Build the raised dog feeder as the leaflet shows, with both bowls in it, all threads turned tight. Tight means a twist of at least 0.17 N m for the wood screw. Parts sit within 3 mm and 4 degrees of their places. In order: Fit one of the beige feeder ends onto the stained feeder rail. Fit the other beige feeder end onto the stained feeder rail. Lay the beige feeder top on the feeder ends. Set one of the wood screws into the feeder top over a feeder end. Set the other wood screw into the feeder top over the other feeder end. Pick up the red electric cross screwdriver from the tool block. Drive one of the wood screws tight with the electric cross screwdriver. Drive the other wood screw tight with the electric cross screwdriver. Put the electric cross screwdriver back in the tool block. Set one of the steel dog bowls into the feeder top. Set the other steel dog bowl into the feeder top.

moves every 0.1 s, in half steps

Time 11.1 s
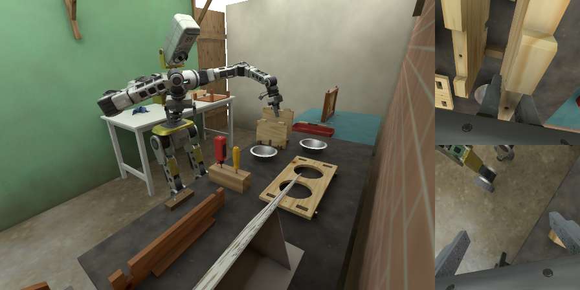C524 R453572486498595531600500508110e387543458 L591594567524595481562500579018e539526636

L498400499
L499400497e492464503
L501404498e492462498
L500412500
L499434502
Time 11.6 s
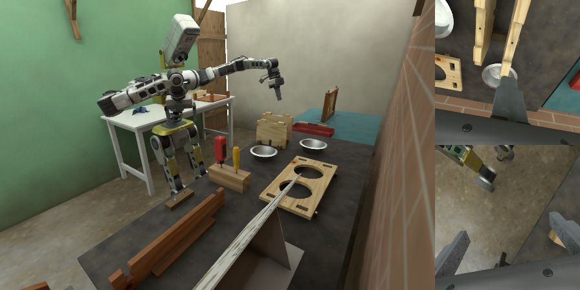C524 R453572486498595531600500508110e387543458 L590567566524595481562500579000e537517637

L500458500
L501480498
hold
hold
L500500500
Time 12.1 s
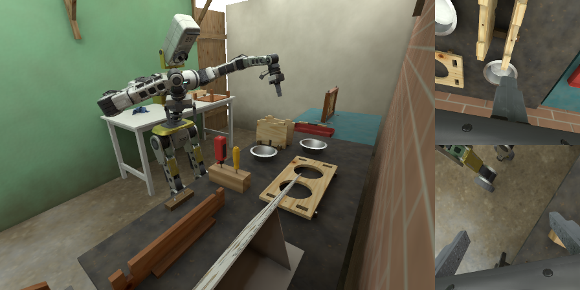C524 R453572486498595531600500508110e387543458 L590563566524595481562500579000e537516637

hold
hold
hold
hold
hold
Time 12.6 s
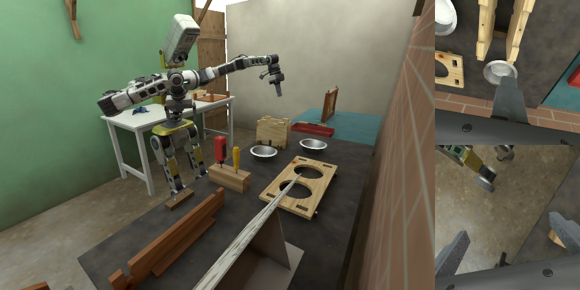C524 R453572486498595531600500508110e387543458 L590563566524595481562500579000e537516637

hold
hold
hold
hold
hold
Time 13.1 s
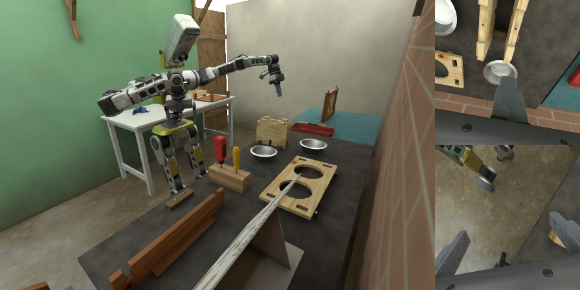C524 R453572486498595531600500508110e387543458 L590563566524595481562500579000e537516637

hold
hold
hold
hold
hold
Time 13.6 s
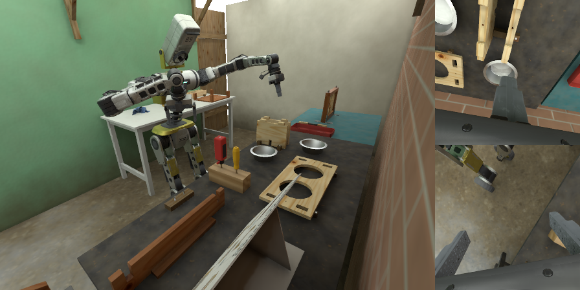C524 R453572486498595531600500508110e387543458 L590563566524595481562500579000e537516637

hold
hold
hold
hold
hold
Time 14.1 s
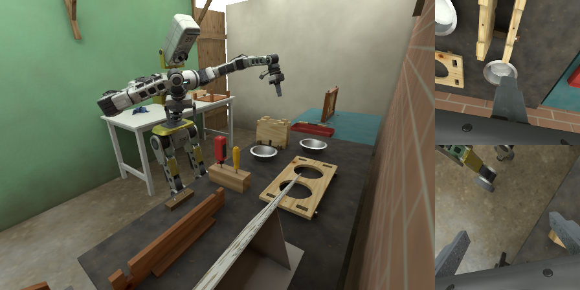C524 R453572486498595531600500508110e387543458 L590563566524595481562500579000e537516637

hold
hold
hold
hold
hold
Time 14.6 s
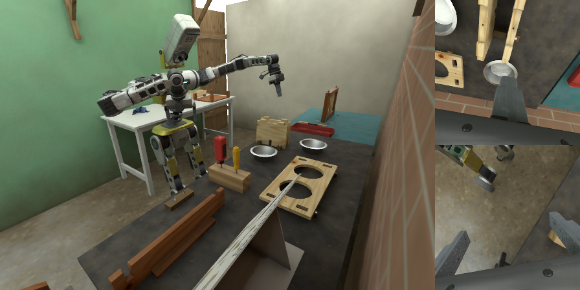C524 R453572486498595531600500508110e387543458 L590563566524595481562500579000e537516637

L499516502500500500510
L498536504500500500537
L497562505
L495580504500500500513
L493590505
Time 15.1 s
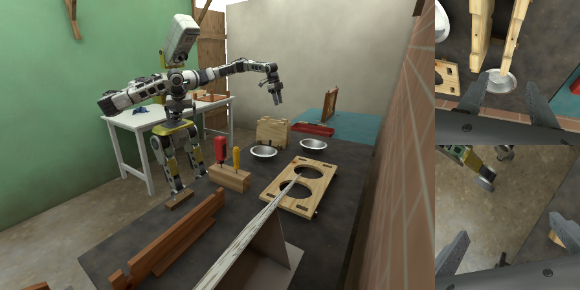C524 R453572486498595531600500508110e387543458 L590575567524595481562500579050e538520638

L493586505
L495568504
L498546504
L500522500
L500506500
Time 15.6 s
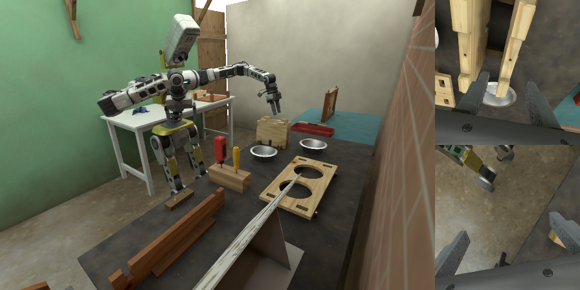C524 R453572486498595531600500508110e387543458 L589590568524595481562500579050e539525639

L500500500
hold
hold
hold
L500520500
L500542500e504508493
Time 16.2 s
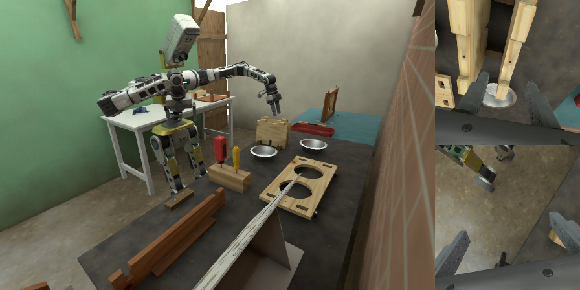C524 R453572486498595531600500508110e387543458 L589593568524595481562500579050e539526639

L501570498e504512488
L501584498498498499500
L500576500
L500554500
L500530500
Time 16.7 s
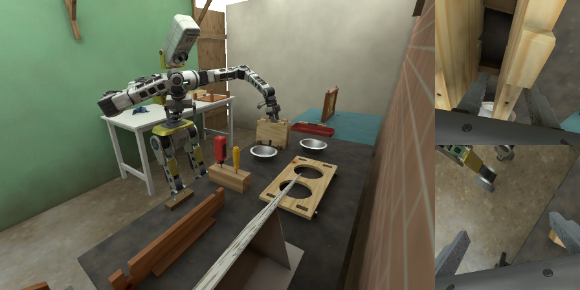C524 R453572486498595531600500508110e387543458 L589611568524595481561500579050e540531635

L500512500
L500502500
hold
L498500499500500500460
L500500500500500500460
L500500500500500500460
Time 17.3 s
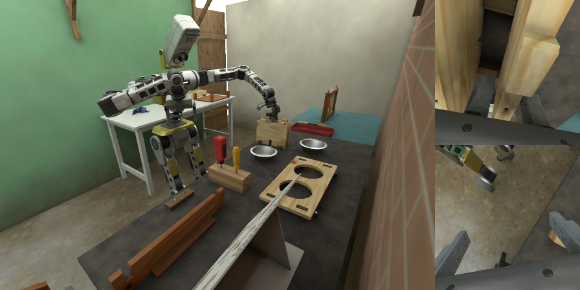C524 R453572486498595531600500508110e387543458 L589612568525595481561500579018e540531635

L500500500500500500482
hold
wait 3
L500484500
L500464500500500500500
L501436498
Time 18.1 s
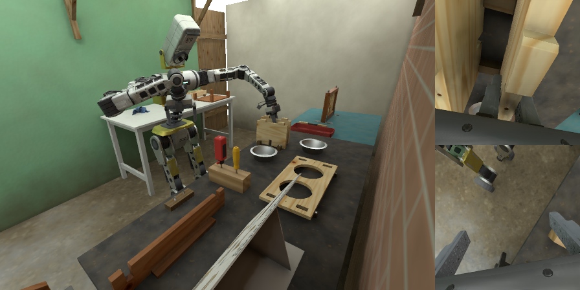C524 R453572486498595531600500508110e387543458 L589608568524595481561500579018e540530636

L499418502
L500406500
L500402500e492466511
L500400500e492462507
L498402499
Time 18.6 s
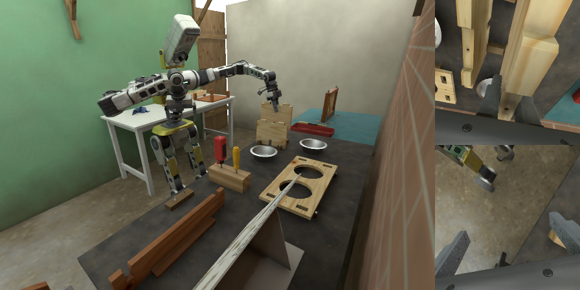C524 R453572486498595531600500508110e387543458 L589584568525595481561500579018e538522640

L498406499
L500412500
L500432500
L500454500
L501476498
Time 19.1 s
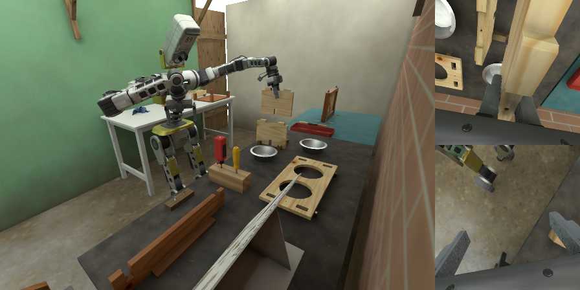C524 R453572486498595531600500508110e387543458 L588565568524595481561500579018e537517640

hold
hold
hold
B503500496
B512500486
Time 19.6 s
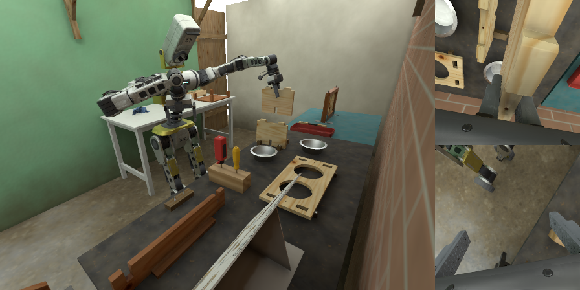C524 R453572485498595531600500507110e387543458 L589563566525595480562500578018e537517639

B524499471
B537499456
R500502496 L502500492 B548498443
B555497434
B559496429
